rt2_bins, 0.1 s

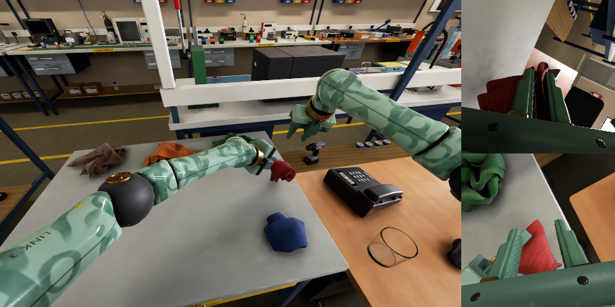R 652 -249 982, 41 8 -91, -13 -98 -14, 40. L 647 -188 877, 41 -70 -58, 29 -51 81, 11. Base. Head -3 40. Camera 179 -4 1316, 76 -4 -64, -5 -100 0

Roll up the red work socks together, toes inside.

0 128 128 128 128 128 128 162 125 133 122 128 128 128 237 128 128 128 128 128
